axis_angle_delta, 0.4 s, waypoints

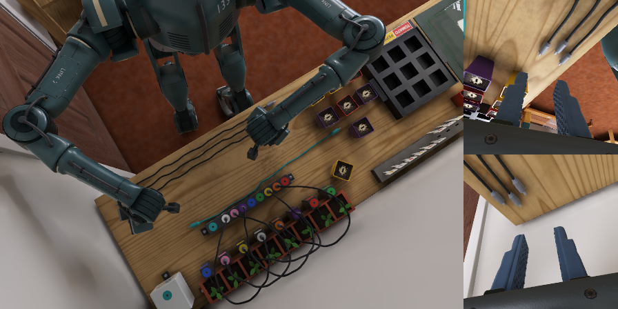R 507 -350 169, -4 -46 -89, 100 -8 0, 30. L 392 125 155, -22 38 -90, -87 -48 0, 30. Base. Camera 563 -92 1040, -13 7 -99, 34 94 2

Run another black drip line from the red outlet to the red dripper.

right position: -3.9 -3.2 -11.6; rotation: -0.81 -0.06 0.58 28.1
left position: -3.9 4.8 -10.3; rotation: 0.76 0.29 -0.58 28.4
